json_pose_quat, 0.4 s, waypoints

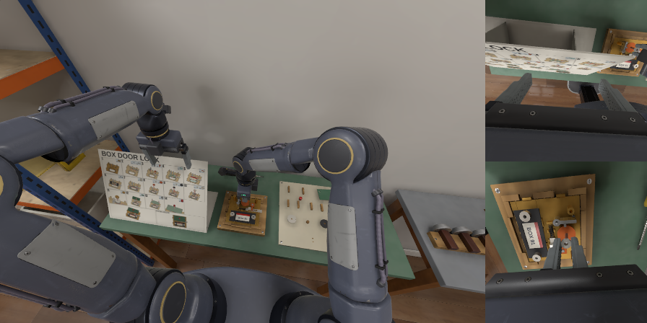R 438 57 941, 0 0 -100, 100 -1 0, 15. L 404 300 1152, 0 0 -100, 0 -100 0, 110. Base. Camera 51 13 1590, 66 10 -74, 14 -99 0
{"right": {"position": [0.438, 0.057, 0.941], "rotation": [0.001, 0.710, 0.704, 0.000], "gripper": 0.015}, "left": {"position": [0.404, 0.300, 1.152], "rotation": [0.001, 1.000, 0.000, -0.001], "gripper": 0.110}, "base": [0.000, 0.000, 0.000]}

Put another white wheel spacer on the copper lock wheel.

{"right": {"position": [0.439, 0.057, 0.935], "gripper": 0.009}, "left": {"rotation": [0.000, 1.000, 0.000, 0.000]}}
